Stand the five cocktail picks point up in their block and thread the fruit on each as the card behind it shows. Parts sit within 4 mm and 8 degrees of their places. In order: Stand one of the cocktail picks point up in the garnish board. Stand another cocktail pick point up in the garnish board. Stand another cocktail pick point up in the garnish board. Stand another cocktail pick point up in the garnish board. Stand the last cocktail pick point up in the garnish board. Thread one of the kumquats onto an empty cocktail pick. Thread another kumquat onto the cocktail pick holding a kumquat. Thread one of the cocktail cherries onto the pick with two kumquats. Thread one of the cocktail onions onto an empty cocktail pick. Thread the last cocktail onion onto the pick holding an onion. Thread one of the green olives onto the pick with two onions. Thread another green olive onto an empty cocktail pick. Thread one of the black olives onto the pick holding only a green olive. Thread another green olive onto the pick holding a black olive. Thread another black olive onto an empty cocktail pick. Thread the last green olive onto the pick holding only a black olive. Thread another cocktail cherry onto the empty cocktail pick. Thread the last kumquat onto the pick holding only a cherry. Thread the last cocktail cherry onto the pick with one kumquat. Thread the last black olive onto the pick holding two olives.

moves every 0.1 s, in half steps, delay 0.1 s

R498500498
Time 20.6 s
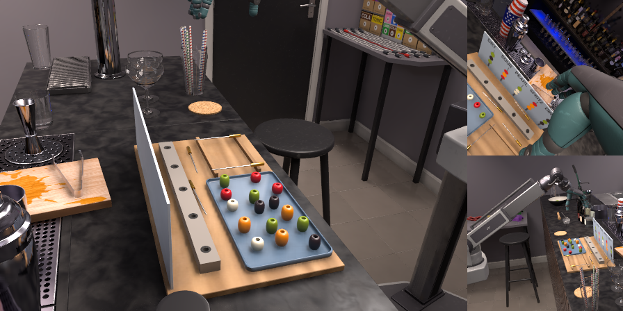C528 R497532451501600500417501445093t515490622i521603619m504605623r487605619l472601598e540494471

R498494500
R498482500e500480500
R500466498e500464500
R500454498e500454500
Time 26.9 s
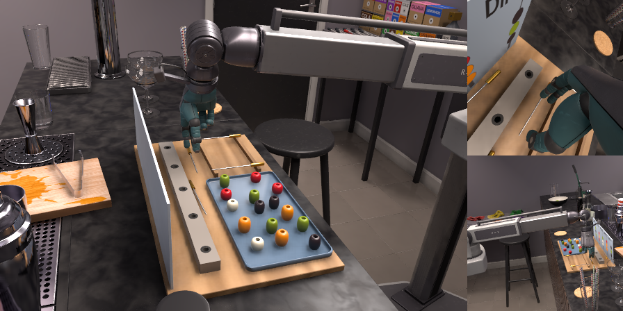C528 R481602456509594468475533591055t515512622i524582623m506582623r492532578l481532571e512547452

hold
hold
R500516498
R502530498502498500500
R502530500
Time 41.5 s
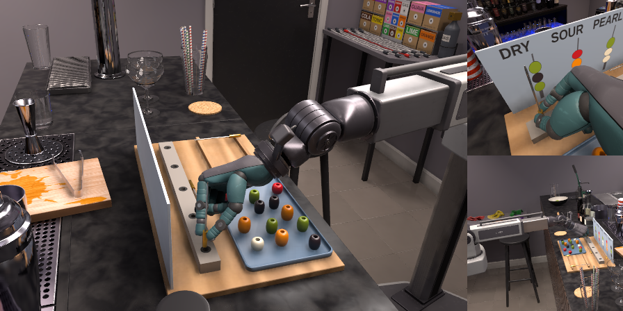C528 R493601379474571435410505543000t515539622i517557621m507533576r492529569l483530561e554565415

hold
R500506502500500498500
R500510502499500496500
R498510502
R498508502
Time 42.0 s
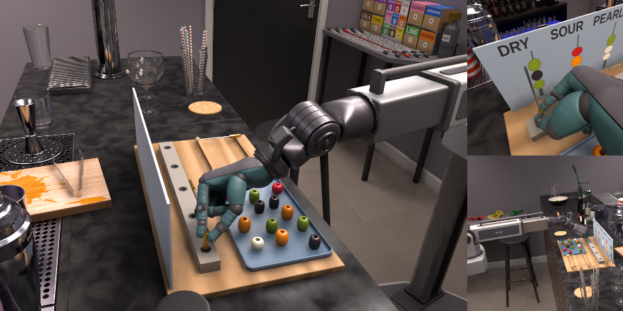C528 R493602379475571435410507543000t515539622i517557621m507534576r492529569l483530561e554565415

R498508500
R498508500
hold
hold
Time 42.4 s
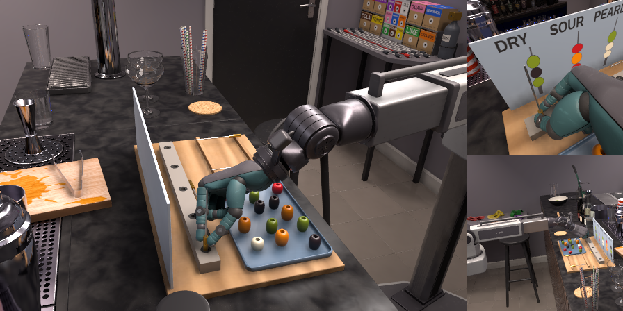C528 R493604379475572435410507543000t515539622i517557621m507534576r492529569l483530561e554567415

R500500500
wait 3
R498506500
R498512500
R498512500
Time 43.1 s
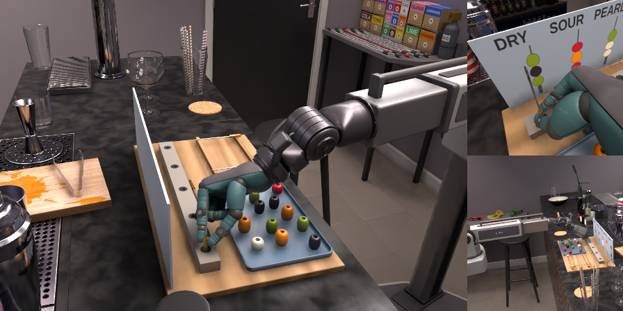C528 R493605379475572435410507543000t515539622i517557621m507534576r492529569l483530561e554567415

R498508500
hold
R498502502
hold
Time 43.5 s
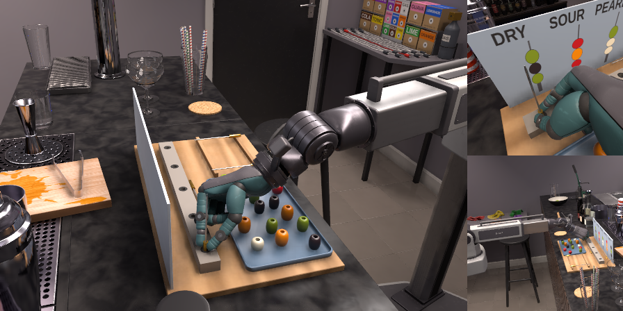C528 R493606379475572435410507543000t515539622i517557621m507534576r492529569l483530561e554569415

hold
Rt500505498i500497499r500500499
Rt500502500i500499500l500500501
Rt500499500i500501500r499500500l500500499
Rr499500500l501500500
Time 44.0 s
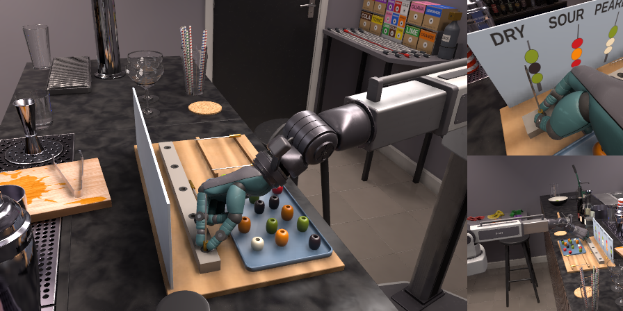C528 R493606379475572435410507543000t515539622i516558621m507534576r492529569l483530561e554569415

Rt500499500i500501500r500500499l501500500
Rt500499500i500501500r501500500
Rt500496500i500503501
Rt500494500i499504501m500501503r500500503l500500502
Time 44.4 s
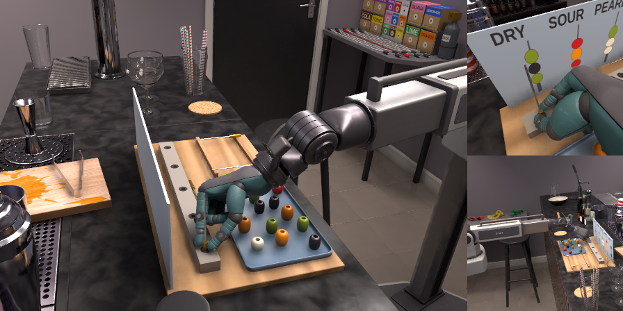C528 R493606379475572435410507543000t515538622i517559622m507534576r492529569l483530561e554569415

Rm500501506r499500504l500501505
Rt500498500i499501500m499502507r499501506
Rm499502507r500502504
Rr500501503l500501502
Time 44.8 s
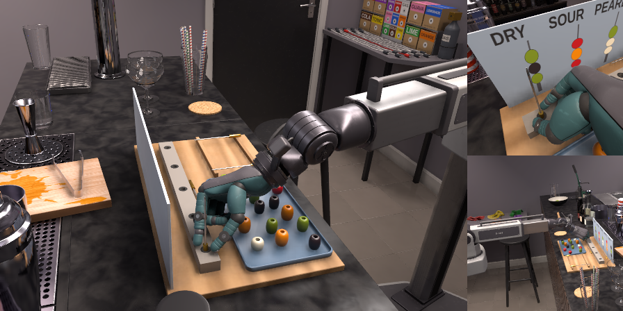C528 R493606379475572435410507543002t515532622i516563622m506535583r491530575l482531565e554569415

Rm500501503r500501503l500501502
Rl500501505
hold
hold
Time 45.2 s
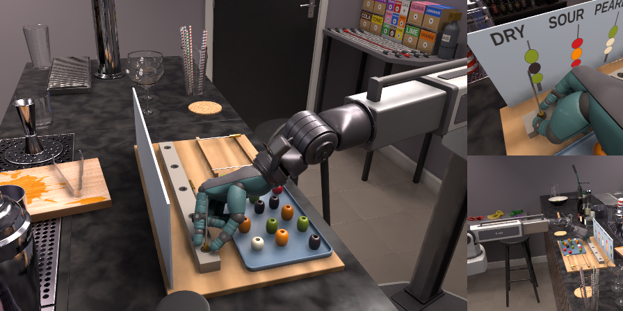C528 R493606379475572435410507543002t515532622i516562622m506536586r491531578l482532568e554569415

hold
R506490519
R513480538
R517474546
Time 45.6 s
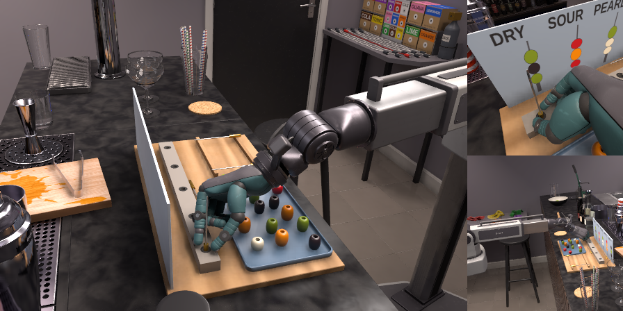C528 R494605382475572435410507543002t515532622i516562622m506536586r491531579l482532570e556567418

R514476540
R508486523
hold
hold
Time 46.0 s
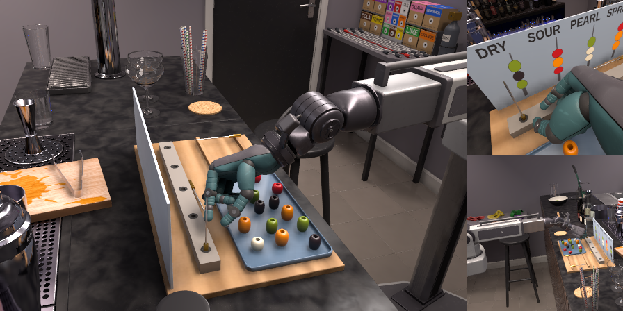C528 R497601389475571435410507543002t515532622i516562622m506536586r491531579l482532570e558564423

hold
R498500500i500501500
Rt514506500i499513501m500503507r500500501
Rt538521492i501541496m498525529r499505514l499502505
Rt548539478i503563482m497572534r493546538l492519526
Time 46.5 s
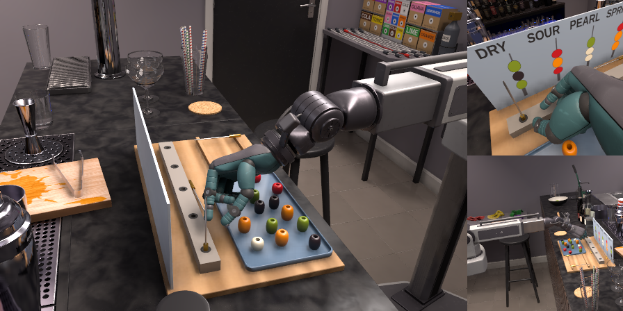C528 R497601389475572435410507543003t517533623i515565623m506537588r491531579l482532570e558564423

Rt536551463i507560472m497597511r492585530l482556530
Rt505554457i509537476m500587484r493596503l479579508
Rt494537469i508515487l484568487
Rt493517484i505506494m502511492r500528482l492536482
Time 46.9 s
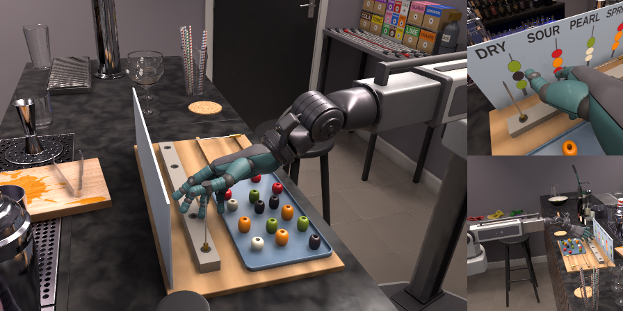C528 R497601389475572435410507543032t568584589i521633600m503630614r483608616l466581603e558564423

Rt496503499i503499501m501496503r500508493l499511491
Rt495492511i503489510m500454522r501483511l501496504
Rt488485517i503483515m500407505r504432517l506464518
Rt479480516i502480515m501397470r507399486l515427506
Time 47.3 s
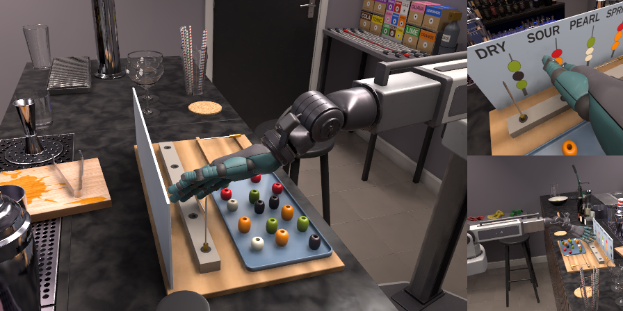C528 R497601389475572435410507543019t558600578i527635598m504634612r483633602l460616586e558564423

Rt479483512i501486509m502429456r508413458l519422478
Rt485492503i500490506r505455455l511446464
Rt494496501i500493503
Rt498498500m500498492r500497491l506497487
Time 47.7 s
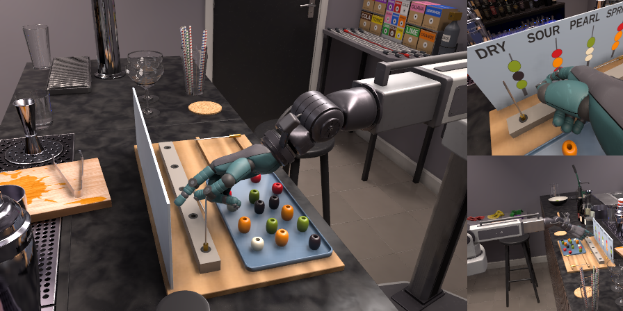C528 R497601389475572435410507543000t535580595i529615613m505531583r491529579l476532578e558564423

R498500502500498500500m500499493r500499497l501499497
R499500516506490499500t500498500r500499497l501500498
R501500535514482499500t500499500m500500498r500500497l501500498
R501500547520476498500
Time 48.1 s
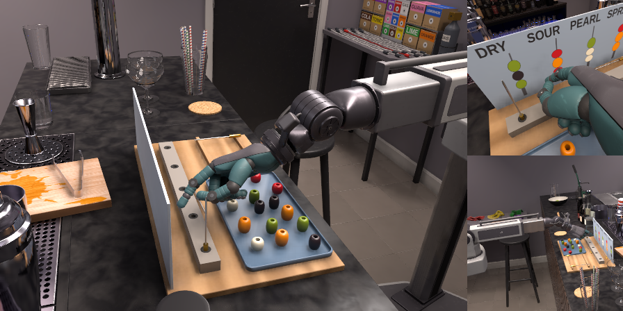C528 R497601391478574436408506538000t533578595i529610615m505529574r492526571l481529565e557563427

R502500553522472498500
R500500555524470497500l501500500
R498500555524472497500
R498500555524472497500
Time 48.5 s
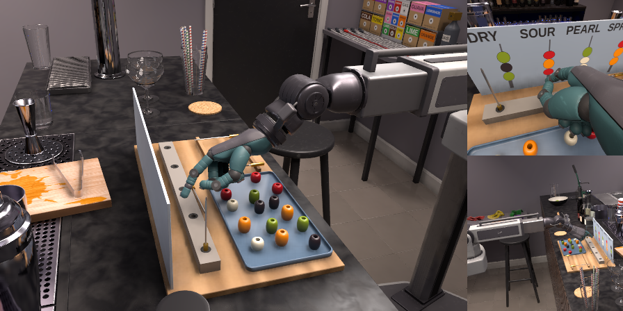C528 R498601403491584446402502519000t533578594i529610615m505529574r492526569l481529564e553560437

R498498555524472497500
R498498553524470497500
R496498554524470497500
R494496554524472497500
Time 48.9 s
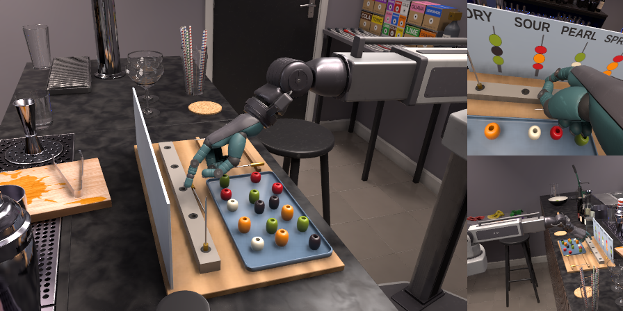C528 R499601413501591458400502501000t533578594i529610615m505529574r492526569l481529564e549557444

R494494552524472497500
R494496552524472497500
R493496550524470497500
R493494550524470497500
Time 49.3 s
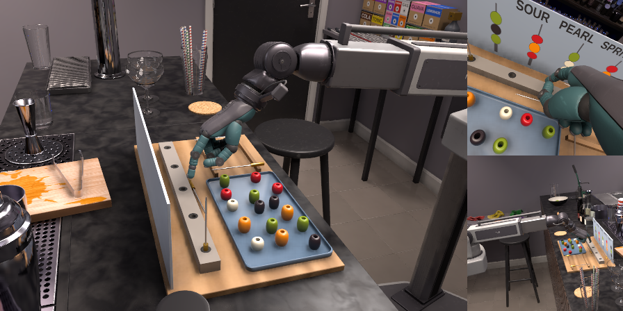C528 R498600427511597478403506478000t533578594i529610615m505529574r492526569l481529564e542551454

R493494548524472497500
R491500549524472497500
R491506547522472498500
R493522538520476498500
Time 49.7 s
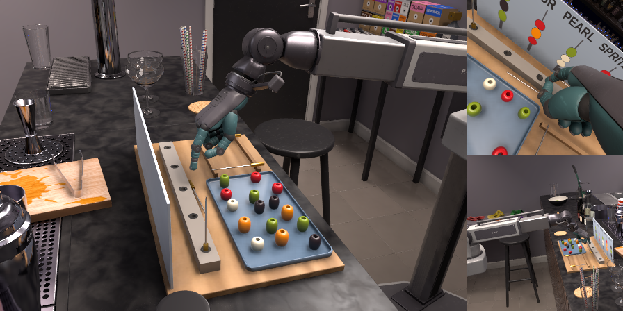C528 R497599437515599496408512462000t533578594i529610615m505529574r492526569l481529564e538549457

R495534527516484499500
R496526513508492498500
R497508505
hold
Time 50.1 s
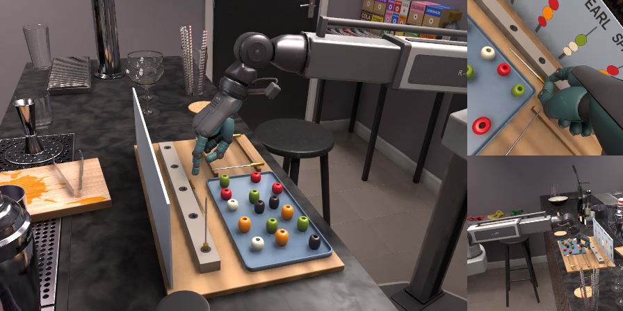C528 R496605443516598508414518451000t533578594i529610615m505529574r492526569l481529564e535551460

hold
R500500498
hold
R500500498
R500500498
R500500498
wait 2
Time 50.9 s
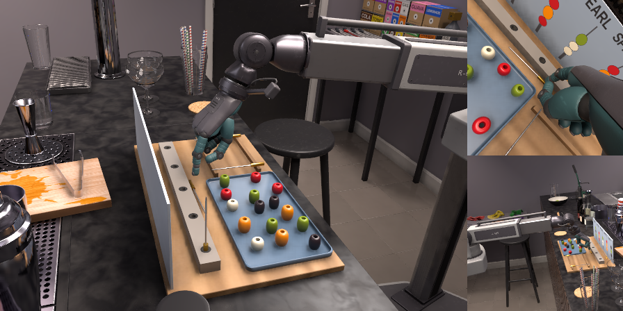C528 R496605443516598508414518451000t533578594i529610615m505529574r492526569l481529564e535551460

R502514500
R502528500
R500528500502500502500
R500520500
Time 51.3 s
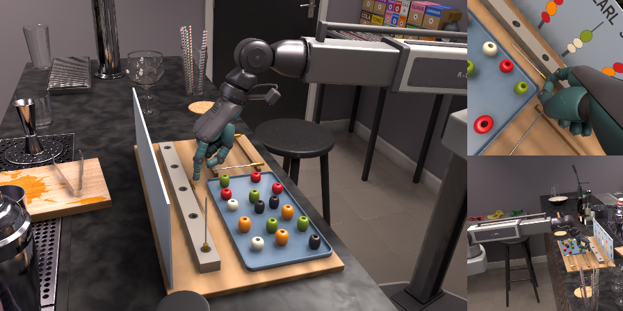C528 R496609443515598509414518452000t533578594i529610615m505529574r492526569l481529564e535555460

R497510496500500500500
R492504491
R494502489
R497500486
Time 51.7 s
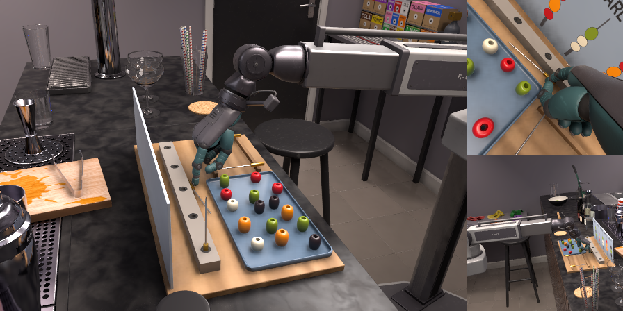C528 R496610442515598509414518452000t533578594i529610615m505529574r492526569l481529564e535556459

R502498481i500499501
R505498475i500499501
R506500470
R506500468i500501500
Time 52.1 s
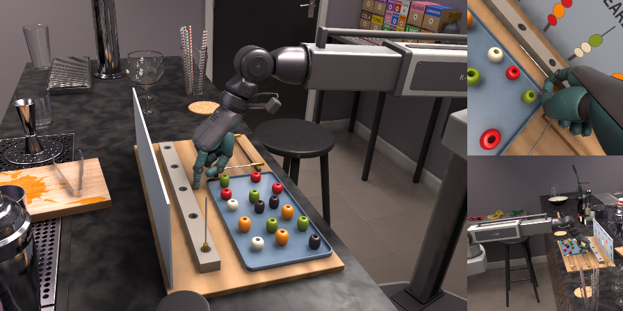C528 R497610438515598509414518452000t533578594i529609616m505529574r492526569l481529564e535556456

R501500473i500502499
R497500482
R494500499
R491500516
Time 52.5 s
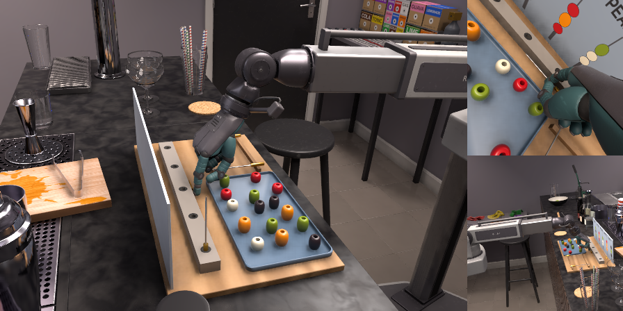C528 R497610433515598509414518452000t533578594i529608617m505529574r492526569l481529564e536556451

R486500533i500504499
R482502546
R479502559i499505498
R475502570i498503499
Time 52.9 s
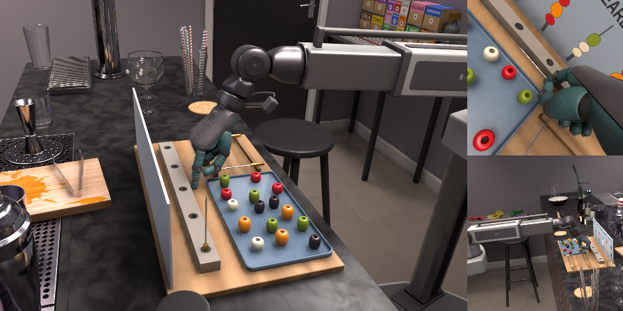C528 R494610442515598508415517451000t533578594i531608617m505529574r492526569l481529564e533556459

R470500579i497503498
R469500583
R471502581i497504498
R474502576i498508496
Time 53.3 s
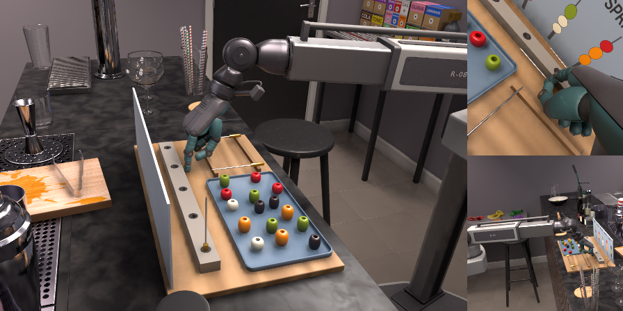C528 R489610457515598508415517451000t533578594i529606617m505529574r492526569l481529564e529556470

R475500572
R476500566
R476500557i498506497
R479500551
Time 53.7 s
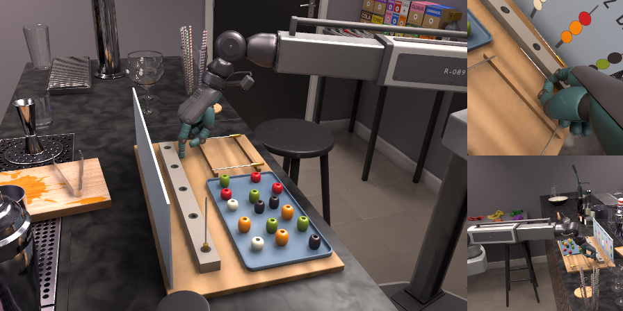C528 R485610472515598508415518451000t533578594i529607616m505529574r492526569l481529564e524556483

R480500547i498507497
R483500540
R484500536
R485500529
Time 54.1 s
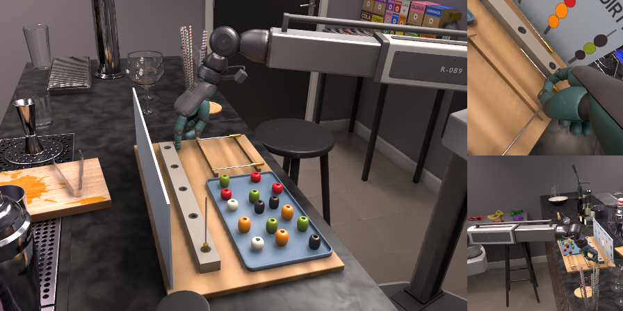C528 R482610481516598508415518451000t533578594i528607616m505529574r492526569l481529564e521556491

R486500525i499508498
R489500518
R496498509i501500500
R500492500i502498501
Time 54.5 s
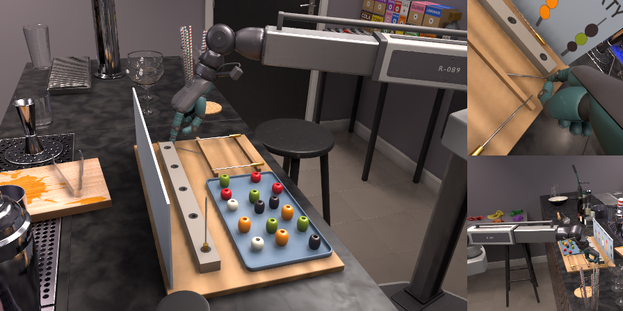C528 R479610486515598508414517451000t533578594i527615614m505529574r492526569l481529564e519556496

R501484496
R501478494i501497501
Ri500498501
R500496498
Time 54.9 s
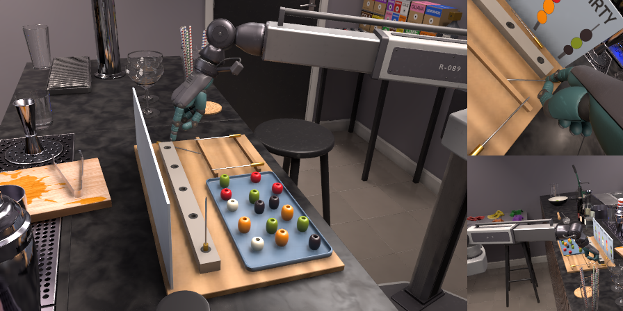C528 R480606486515598508414517452000t533578594i529611615m505529574r492526569l481529564e519553496

Ri500499500
hold
R500498498
R500486498
R500474498
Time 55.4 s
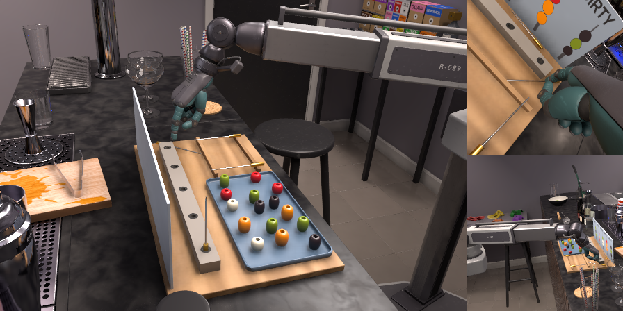C528 R480606486515598508414517452000t533578594i529610616m505529574r492526569l481529564e519552496

R500480500
hold
R498498498
hold
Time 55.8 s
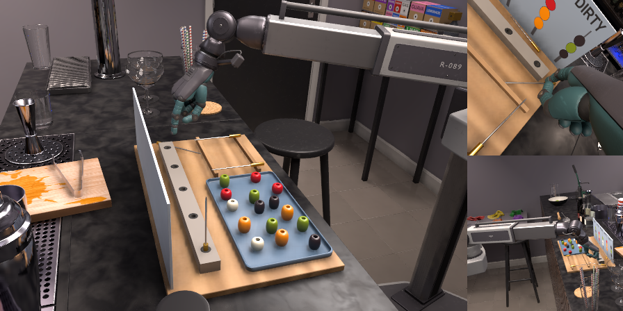C528 R480602486515598508414517452000t533578594i529610615m505529574r492526569l481529564e519549496

R500500498
hold
Rt500498502m500500501
Rt499483515i498498501m500504513
Rt494457527i497496502m500522536r500501502l501501502
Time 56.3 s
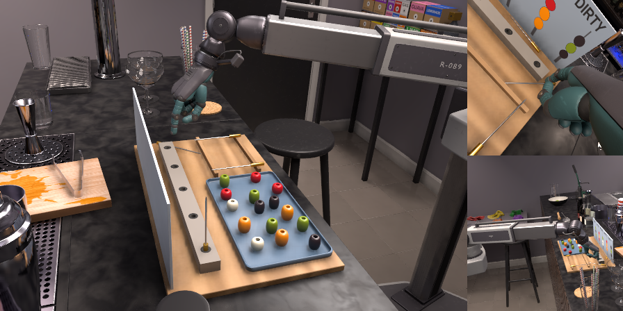C528 R480602486515598508414517452000t533577596i529610615m505529575r492526569l481529564e519549496

Rt487430526i496494503m500551546r500503506
Rt487437516i497495503m501568535l501503505
Rt487449502i498497502m501549515
Rm501531501r500501502l500502504
